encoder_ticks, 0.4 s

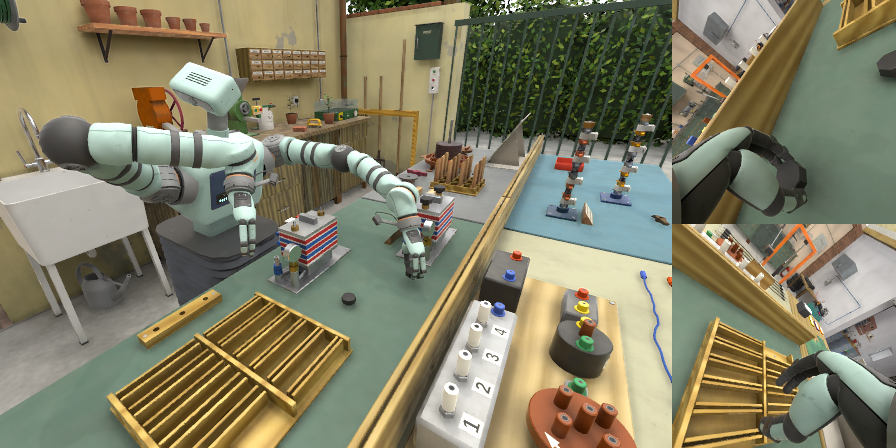R joints 138 77 -108 123 -137 115 -113, 495 -263 206, -6 -14 -99, 77 -64 4, 38, tips 12 14 104, 20 64 105, 5 65 105. L joints 105 29 -100 38 -70 47 152, 746 65 40, 0 0 -100, -79 62 0, 29, tips 12 -18 104, 21 -59 105, 5 -60 105. Torso joints 150. Base. Camera 989 -634 537, -52 74 -44, 83 56 -3
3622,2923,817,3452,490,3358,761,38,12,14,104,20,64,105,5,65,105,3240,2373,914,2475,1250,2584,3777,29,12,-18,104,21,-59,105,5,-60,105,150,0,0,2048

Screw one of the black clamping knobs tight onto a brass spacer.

3622,2923,817,3452,490,3358,761,38,12,14,104,20,65,105,5,64,105,3306,2473,939,2683,1255,2641,3672,13,15,-42,97,19,-48,102,5,-49,101,150,0,0,2048
